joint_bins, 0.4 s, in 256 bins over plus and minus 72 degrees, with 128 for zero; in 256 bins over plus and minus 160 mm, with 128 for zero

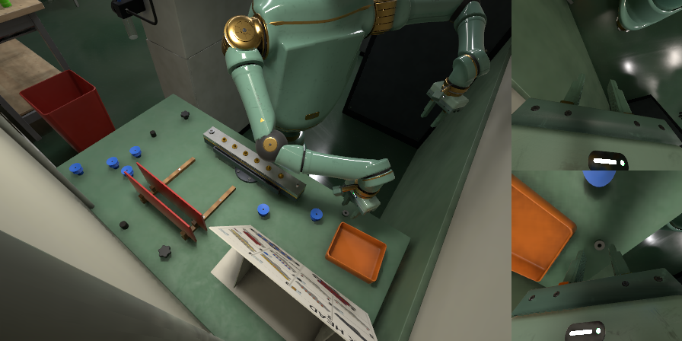R joints 60 7 -67 70 89 -114 4, 498 -32 900, 0 -1 -100, -100 2 0, 42. L joints 115 82 -121 126 -123 96 -80, 342 374 1030, 0 0 -100, -100 8 0, 42. Torso joints 400. Base. Camera 731 -487 1657, -53 24 -81, 38 92 2

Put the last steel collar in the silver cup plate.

127 127 128 126 126 130 126 97 128 128 128 128 128 128 128 98 128 128 128 128
